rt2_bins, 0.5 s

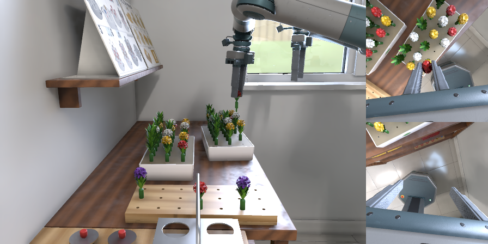R 412 -78 301, 0 0 -100, 0 -100 0, 128. L 599 130 242, 8 -1 -100, -23 -97 0, 25. Base. Camera 201 1231 401, 49 -84 -23, -86 -50 -1

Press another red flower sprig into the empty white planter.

0 128 127 128 128 128 128 0 131 110 61 128 128 128 214 128 128 128
